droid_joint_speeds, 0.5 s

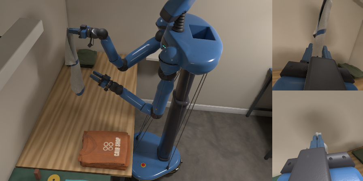R joints -24 50 106 -37 -77 14, 721 -77 712, 97 -22 -10, -22 -98 0, 5. L joints -27 -5 111 -107 -9 104, 567 0 416, 90 -30 31, -32 -95 0, 36. Torso joints 796. Base. Camera 323 1342 1479, -5 -75 -66, -99 -2 10

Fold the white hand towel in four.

[0.00, -0.01, 0.01, 0.01, 0.00, -0.01, 0.93, 0.00, 0.00, 0.01, 0.01, 0.01, -0.01, 0.62, 0.000, 0.000, 0.000, 0.000]
